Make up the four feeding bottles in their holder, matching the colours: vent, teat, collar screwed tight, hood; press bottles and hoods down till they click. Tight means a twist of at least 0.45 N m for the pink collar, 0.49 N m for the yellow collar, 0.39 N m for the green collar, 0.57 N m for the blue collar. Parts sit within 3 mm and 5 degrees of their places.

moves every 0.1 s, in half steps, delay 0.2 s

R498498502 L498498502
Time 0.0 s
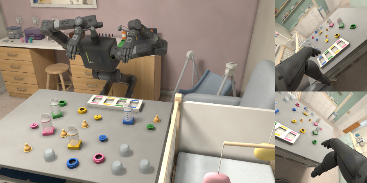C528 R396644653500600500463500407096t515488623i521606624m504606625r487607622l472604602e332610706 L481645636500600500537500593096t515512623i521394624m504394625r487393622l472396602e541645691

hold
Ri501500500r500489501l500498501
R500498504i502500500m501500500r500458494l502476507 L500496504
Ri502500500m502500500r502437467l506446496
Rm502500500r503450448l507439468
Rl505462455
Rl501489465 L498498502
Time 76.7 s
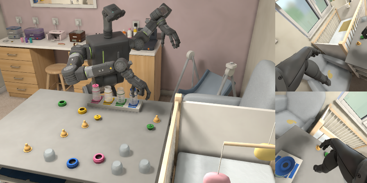C528 R503680563500600500596500470067t515506624i524587626m506587625r490540566l478539559e402647578 L549626638511598487439517577096t515512623i521394624m504394625r487393622l472396602e549590741

R538554401498508500500e573512515
R536550409498508500500e577508521
R531542423498506498500e581504525
R520530445498504498500
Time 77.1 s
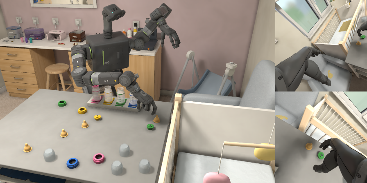C528 R511692542499600500594501465067t515506624i524587626m506587625r490540566l478539559e415651580 L549626638511598487439517577096t515512623i521394624m504394625r487393622l472396602e549590741

R511516468
R502506488
hold
hold
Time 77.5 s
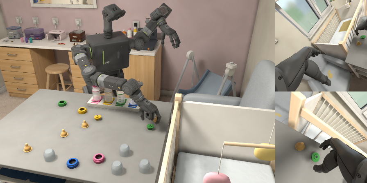C528 R515697532500600500593500463067t515506624i524587626m506587625r490540566l478539559e428652584 L549626639511598486439517577096t515512623i521394624m504394625r487393622l472396602e549589741

hold
hold
R498508500t500505500i500497499m500495500
R498520500
R498530502t500505500i500496500m500495500
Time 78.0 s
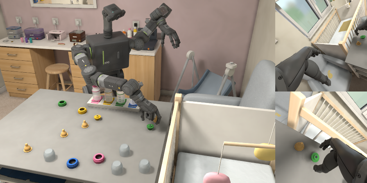C528 R515697532500600499593500463066t515506624i524587626m506587625r490540566l478539559e429652585 L549626639511598487439517577096t515512623i521394624m504394625r487393622l472396602e549589741

R498534502t499505500i500495500m500495500
R498530502i500495500m500495500
R498522502t500504500i500495500m500495500
R498510502500500500500t500504500i500495500m500495500
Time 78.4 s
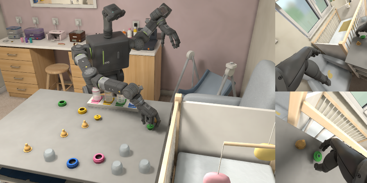C528 R515704532500600500593500463053t515512624i524581625m506580625r490540566l478539559e429655585 L549626638511598487439517577096t515512623i521394624m504394625r487393622l472396602e549589741

R498506502t500504500i500495500m500495500
R498500500t500504500i500495500m500495500
Rt500504500i500495500m500495500
Rt500504500i500495500m501495500
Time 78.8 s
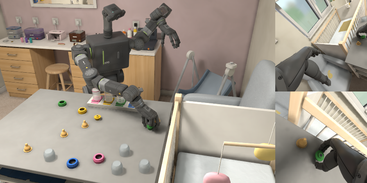C528 R515707532500600500593500463043t515517624i524575625m506574625r490540566l478539559e430657586 L549626639511598486439517577096t515512623i521394624m504394625r487393622l472396602e549589741

Rt500504500i500495500m501495500
Rt500499500i500495500m500501500
Rt500503500i499500500m500499500
Rt500504499m500499499r500500498l501500498
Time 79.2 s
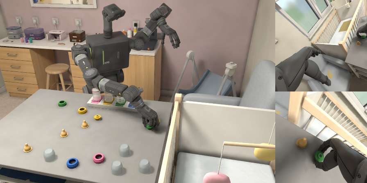C528 R515707532500600500593500463036t515519625i524570625m507570626r490540566l478539559e430657586 L549626639511598486439517577096t515512623i521394624m504394625r487393622l472396602e549589741

Rt501506499i500500499m500497499
R496494502r500501498
R494490506
R492484512
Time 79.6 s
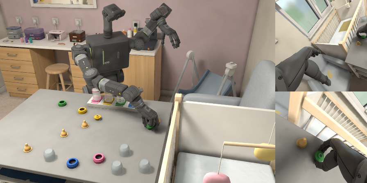C528 R515707532500600500593500463036t515519624i524571625m507570625r490540564l479539558e430657586 L549626639511598487439517577096t515512623i521394624m504394625r487393622l472396602e549589741

R487478518
R481470525
R475464535
R464458547
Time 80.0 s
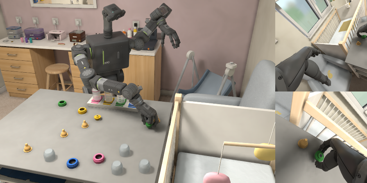C528 R514704534500600499593500463036t516520624i524571625m506570625r490541563l479539557e426656584 L549626639511598487439517577096t515512623i521394624m504394625r487393622l472396602e549589741

R458456556e427484479
R453454562
R451454566
R451454568
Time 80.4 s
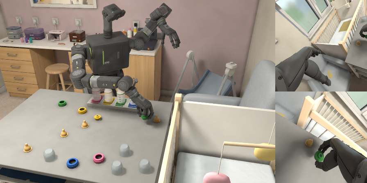C528 R507696544500600499593499463036t516520624i524571625m506570625r490541563l479539557e413655580 L549626638511598487439517577096t515512623i521394624m504394625r487393622l472396602e549590741

R451454568
R453452566t499504500r500500499l500501499
R451452566e450476498
R453452568502498500500e452474500
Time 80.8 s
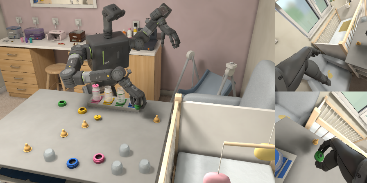C528 R497687557500600499593499463036t516520624i524571625m506570625r490541563l479539557e399652578 L549626639511598487439517577096t515512623i521394624m504394625r487393622l472396602e549590741

R451454568
R453456568
R451460566
R451462566
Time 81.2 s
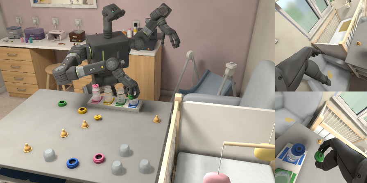C528 R488678571501600499593499463036t515519625i524571625m506570625r491541563l479540557e389647578 L549626639511598486439517577096t515512623i521394624m504394625r487393622l472396602e549589741

R453468566
R457480562
R462492555e472488505
R466502545
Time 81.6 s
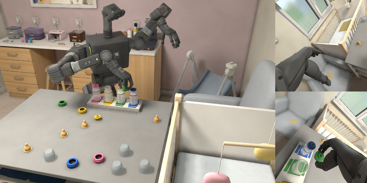C528 R478671585501600499593499464036t515519625i524571625m506570625r491541563l479540557e381644579 L549626638511598487439517577096t515512623i521394624m504394625r487393622l472396602e549589741

R472506537
R481506527
R487506518
hold
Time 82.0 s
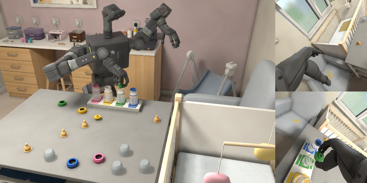C528 R472672593500600500593499464036t515519625i524571625m506570625r491541563l479540557e376643580 L549626639511598486439517577096t515512623i521394624m504394625r487393622l472396602e549590741

hold
hold
hold
R498498502
Rt501504499i499498500
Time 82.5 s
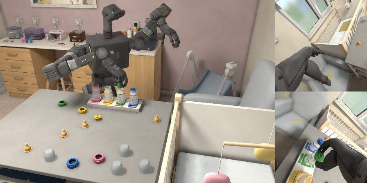C528 R471673595500600500593500464036t515519625i524571625m506570625r491541563l479540557e375643580 L549626639511598487439517577096t515512623i521394624m504394625r487393622l472396602e549590741

hold
hold
R498500500
R498502500
R498504500
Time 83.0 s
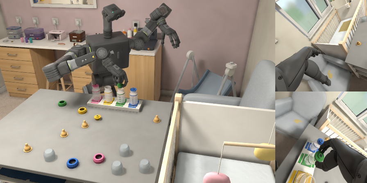C528 R471673595500600500593500464036t515519624i523571625m506570625r491541563l479540557e375643580 L549626639511598487439517577096t515512623i521394624m504394625r487393622l472396602e549590741

R500504500
R500504502
R500506502
R498506502
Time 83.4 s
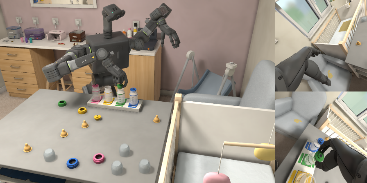C528 R471674595500600500593500464036t515519624i523571625m506570625r491541563l479540557e375644580 L549626639511598487439517577096t515512623i521394624m504394625r487393622l472396602e549590741

R498506500
R498506500
R498506500
R498506502
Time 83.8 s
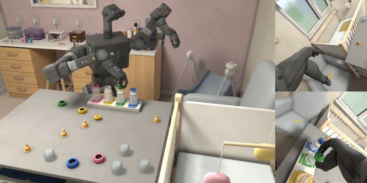C528 R471675595500600500593500464036t515519624i523571625m506570625r491541563l479540557e375645580 L549626639511598486439517577096t515512623i521394624m504394625r487393622l472396602e549590741

R498506502
R498506500
R498506500
R498506500
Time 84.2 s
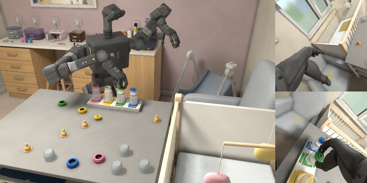C528 R471677595500600500593500464036t515519624i523571625m506570625r491541563l479540557e374646580 L549626639511598486439517577096t515512623i521394624m504394625r487393622l472396602e549590741

R500504502
hold
hold
R498500500t499504499i500498500m500498500
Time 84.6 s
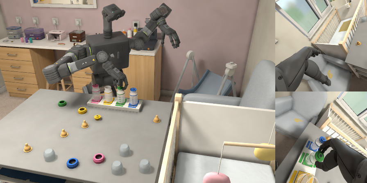C528 R471678595500600500593500464036t515519624i523571625m506570625r491541563l479540557e374646580 L549626639511598486439517577096t515512623i521394624m504394625r487393622l472396602e549590741

hold
hold
Rt500502500i500499500m500499500
R498498500t501500500i499500500m500500499
Rt500499500i500501500m500501500
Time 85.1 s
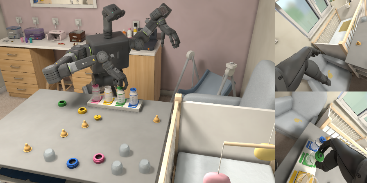C528 R471678595500600500593500464036t515519624i524571625m506570625r491541563l479540557e374647580 L549626639511598486439517577096t515512623i521394624m504394625r487393622l472396602e549590741

Rt500498500i500502500m500502500
Rt500498500i500503500m500502500
Rt500497500i500503500m500503500
R498492498t500492500i500509500m500510500r500500501l500500501
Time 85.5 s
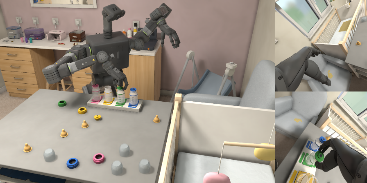C528 R471678595500600500593500464039t515518624i523572625m506571625r491541563l479540557e374646580 L549626639511598487439517577096t515512623i521394624m504394625r487393622l472396602e549590741

R494484494t500488500i500513500m500514500r500500502l500500502
R481470481500498500500t500492500m500512500
R467462467r500500502
R450476448500498500500l500499501
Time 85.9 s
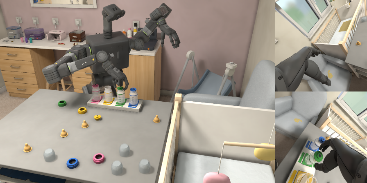C528 R471677594500600500593500464056t515510624i524581626m506581625r491541564l479540557e374646580 L549626639511598486439517577096t515512623i521394624m504394625r487393622l472396602e549590741

R437500433500498500500
R427536421500496500500
R425562417500496500500e420522543
R423578417500496500500
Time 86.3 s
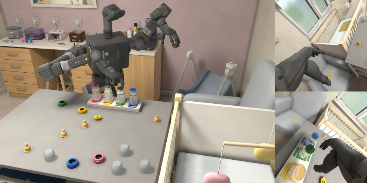C528 R462673584500600500594500465065t515506624i523587626m506587625r491541565l479539559e363645584 L549626639511598486439517577096t515512623i521394624m504394625r487393622l472396602e549590741

R423578419
R431574427500498500500
R442562438498496500500
R460544454
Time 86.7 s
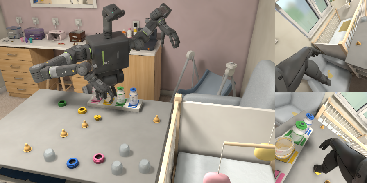C528 R446687567500600500595500468066t515506624i523587625m506587625r491541565l479539559e348650593 L549625639511598486439517577096t515512623i521394624m504394625r487393622l472396602e549590741

R475524475
R490508490
R498502498
hold
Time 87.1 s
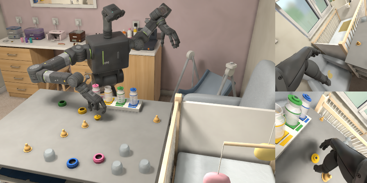C528 R437697557500600500595500469066t515506624i523587625m506587625r491541565l479539559e344652597 L549625638511598486439518577096t515512623i521394624m504394625r487393622l472396602e549590741

R500498502
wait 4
R504498502
hold
hold
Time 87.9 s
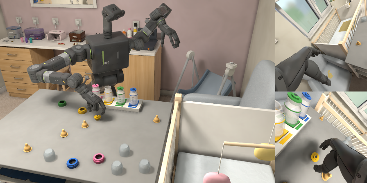C528 R437697557500600500595500469066t515506624i523587625m506587625r491541565l479539559e344652597 L549625638511598487439517577096t515512623i521394624m504394625r487393622l472396602e549590741

hold
R500508500502500502500t500506500i500495500m500495500
R500518502
R500532502t500506500m500495500
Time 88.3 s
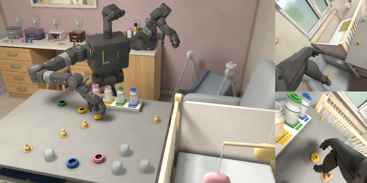C528 R437697557500600500595500469065t515507624i523587626m506587625r491541565l479539559e344653597 L549625638511598487439517577096t515512623i521394624m504394625r487393622l472396602e549590741

R500536500t500505500i500495500m500495500
R500532500t500504500i500495500m500495500
R500524502t500504500i500495500m500495500
R500514502t500504500i500495500m500495500
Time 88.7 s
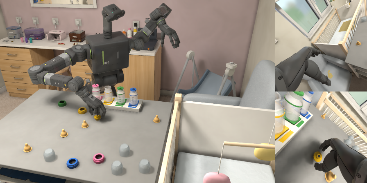C528 R438704557499600500595501469051t515514624i523580626m506580625r491541565l479539559e345654596 L549625638511598487439517577096t515512623i521394624m504394625r487393622l472396602e549590741

Rt500504500i500495500m500495500
R500498500t500503500i500495500m500495500
Rt500504500i500495500m500495500
Ri500495500m500495500
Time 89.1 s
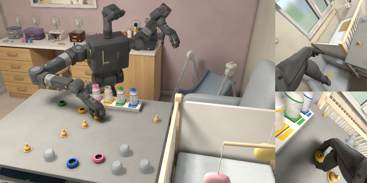C528 R438707557499600500595501469040t515519624i523574626m506574625r491541565l479539559e345655596 L549625638511598487439518577096t515512623i521394624m504394625r487393622l472396602e549590741

Rt500499500i500497500m500500501
Rt500503500i500499500m500500499
Rm500500499r499500498l500500499
Rt500505499i500498499m500498499l500500498
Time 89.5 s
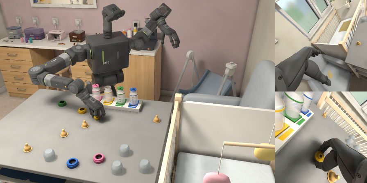C528 R438707557499600500595501469037t515518624i524570626m506571626r491541565l479539559e345655596 L549625639511598487439518577096t515512623i521394624m504394625r487393622l472396602e549590741

Rr500500498
R500494502
R500490502r500500499l501501499
R502480508
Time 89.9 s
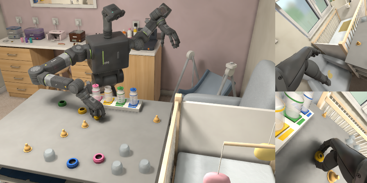C528 R438707557499600500595501469036t515519624i524570625m506571625r490541563l478539557e345655596 L549625638511598487439517577096t515512623i521394624m504394625r487393622l472396602e549590741

R503470514500498500500
R507458522500496500500
R511450530500494500500e498478498
R514442543500494500500
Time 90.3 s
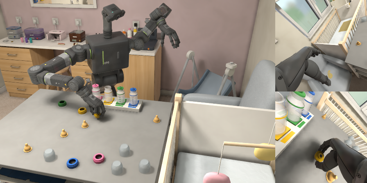C528 R438702559499600500595501470036t515519624i524570625m506571625r490541563l479540557e344654597 L549625638511598487439517577096t515512623i521394624m504394625r487393622l472396602e549590741

R518434557500492500500
R519430565500490500500
R519430567500490500500
R521434567502490500500
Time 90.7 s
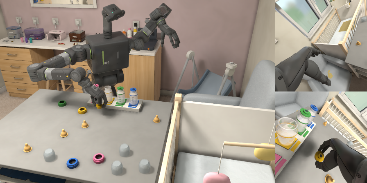C528 R441690568499600500597501475036t515519624i524570625m506571625r490541563l479540557e344650596 L549625638511598487439517577096t515512623i521394624m504394625r487393622l472396602e549590741

R521438569502490500500
R523442571502490500500
R521450571500490500500
R521464567500490500500t501504500
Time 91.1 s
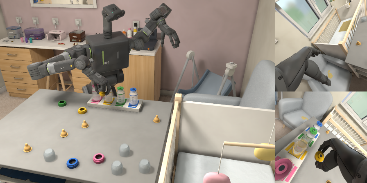C528 R445677582500600500598500482036t515519624i524570625m506571625r490541563l479540557e346647594 L549625639511598487439517577096t515512623i521394624m504394625r487393622l472396602e549590741

R518482559500490500500
R516494549502492500500
R512502539502494500500
R509506526
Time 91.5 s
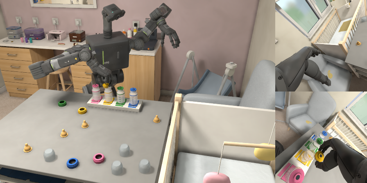C528 R449671595499600500599501488036t515519624i524570625m506571625r490541563l479540557e350645591 L549625639511598487439517577096t515512623i521394624m504394625r487393622l472396602e549590741

R503508516500498500500
R502504508500498500500
hold
hold
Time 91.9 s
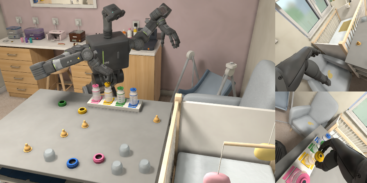C528 R451673600499600500600501491036t515519624i524570625m506571625r490541563l479540557e353645590 L549626639511598487439517577096t515512623i521394624m504394625r487393622l472396602e549590741

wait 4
R498500498
hold
hold
hold
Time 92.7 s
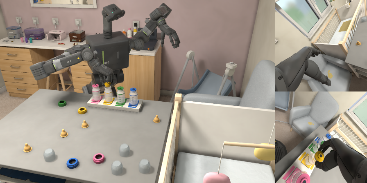C528 R451673600499600500600501491036t515519624i524570625m506571625r490541563l479540557e353645590 L549625639511598486439518577096t515512623i521394624m504394625r487393622l472396602e549590741

R498500502
R498502502498500498500
R498504502
R500504500
R500504500
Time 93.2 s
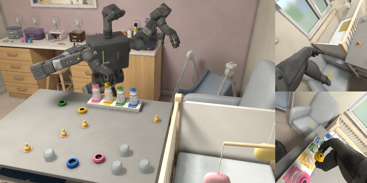C528 R451673600500600500600500491036t515519624i524570625m506571625r490541563l479540557e352645590 L549626639511598486439517577096t515512623i521394624m504394625r487393622l472396602e549590741

R500506500
R498506500
R500506500
R500506500
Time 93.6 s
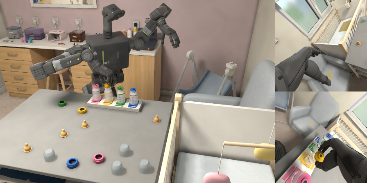C528 R451675600500600500600500491036t515519624i524570625m506571625r490541563l479540557e352646590 L549626639511598486439517577096t515512623i521394624m504394625r487393622l472396602e549590741

R500506502
R498506502
R500506500
R500506500
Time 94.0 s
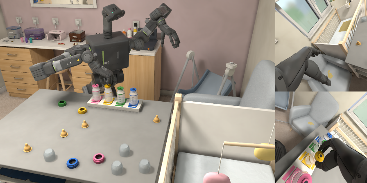C528 R451676600500600500600500491036t515519624i524570625m506571625r490541563l479540557e351647590 L549625639511598486439517577096t515512623i521394624m504394625r487393622l472396602e549590741

R500506500
R500506500
R500504500
hold
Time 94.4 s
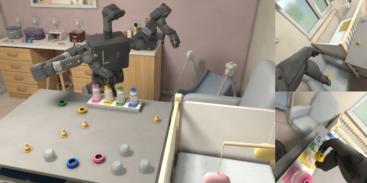C528 R451678600500600500600500491036t515519624i524570625m506571625r490541563l479540557e351647591 L549625639511598486439518577096t515512623i521394624m504394625r487393622l472396602e549590741

R498502500
hold
hold
hold
R500500500t500502500i500499500m500499500
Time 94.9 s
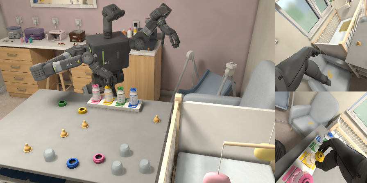C528 R451678600500600499600500491036t516520624i524570625m506571625r490541563l479540557e351647591 L549625639511598486439518577096t515512623i521394624m504394625r487393622l472396602e549590741

R500498500t501500500i500500501m500499500e500492500
Rt500499500i500501500m500501500
Rt500498500i500502500m500502500
Rt500498500i500503500m500503500
Rt500497500i500503500m500503500
R498492500t500496500i500506500m500506500r500500501l500500501
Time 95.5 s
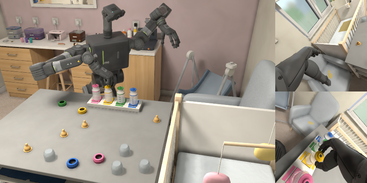C528 R451678600500600500600500491039t516518624i524572625m506572625r490541563l479540557e351646591 L549625639511598486439518577096t515512623i521394624m504394625r487393622l472396602e549590741

R496486498500502500500r500500502l500500502
R485472483500506500500t499499500i500504500m500504500
R471462465500510500500r500500502
R448466442500518500500l500499501
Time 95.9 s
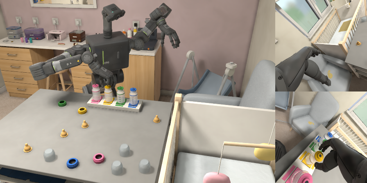C528 R450677600500600500600500491048t516514624i524578626m506578625r490541564l479540558e351646591 L549626639511598487439517577096t515512623i521394624m504394625r487393622l472396602e549590741

R431478421500524500500
R418500407500530500500
R412516398500532500500
R410524396500532500500
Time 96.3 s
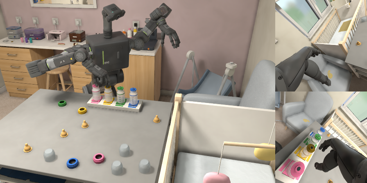C528 R441671589500600500598500479050t515514624i524579626m506579625r490541565l478539559e342644597 L549626639511598486439517577096t515512623i521394624m504394625r487393622l472396602e549590741

R412526396500532500500
R412526396500534502500
R410526396500534502500
R412526398498532500500
